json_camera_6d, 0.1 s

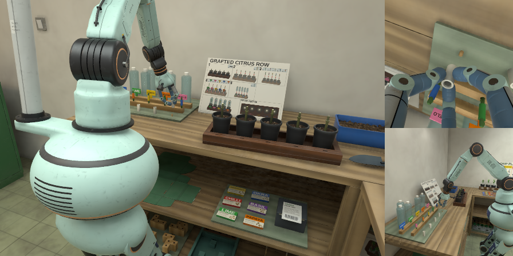R -97 -128 1288, 29 81 50, -79 -9 61, 11, tips 0 -13 147, 12 7 147, -12 7 146. Base. Camera 474, 2 -92 -39
{"arm": {"position": [-0.097, -0.128, 1.288], "rotation": [-0.543, 0.572, -0.615, -0.788, -0.094, 0.608], "gripper": 0.011, "thumb": [0.000, -0.013, 0.147], "index": [0.012, 0.007, 0.147], "middle": [-0.012, 0.007, 0.146]}, "base": [0.000, 0.000, 0.000]}

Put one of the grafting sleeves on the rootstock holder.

{"arm": {"position": [-0.076, -0.148, 1.267], "rotation": [-0.550, 0.570, -0.611, -0.783, -0.097, 0.614], "gripper": 0.000, "thumb": [0.000, -0.007, 0.144], "index": [0.005, 0.003, 0.143], "middle": [-0.007, 0.004, 0.143]}, "base": [0.000, 0.000, 0.000]}
